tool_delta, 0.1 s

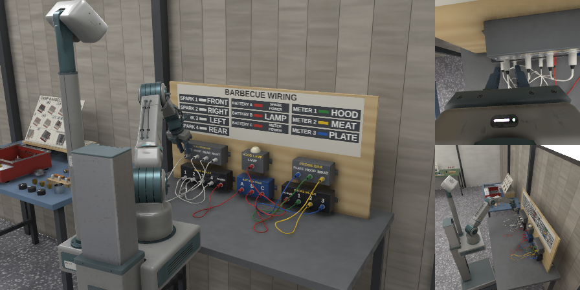R -163 584 2017, 24 90 38, 83 1 -55, 32. Camera 773, 0 27 96, 100 2 0

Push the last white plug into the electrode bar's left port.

R476512455500500500500
